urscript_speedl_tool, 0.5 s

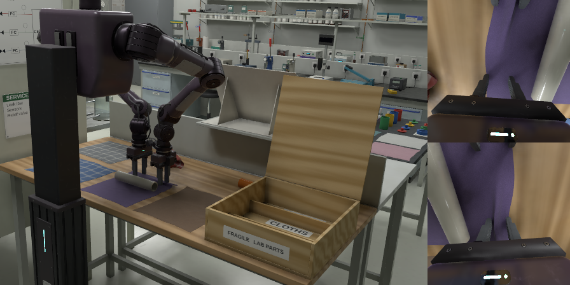R -178 681 1766, 0 100 0, 58 0 82, 31. L -290 681 1850, 0 100 0, -58 0 -81, 43. Base. Camera 1544, 1 28 96, 100 -4 0

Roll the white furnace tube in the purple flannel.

speedl(in_tool([0.000, -0.010, 0.000, 0.00, 0.00, 0.00]), a=5) # right
rq_move(213) # right
speedl(in_tool([0.000, 0.012, -0.001, 0.00, 0.00, 0.00]), a=5) # left
rq_move(207) # left
set_base([0.000, 0.000, 0.000])
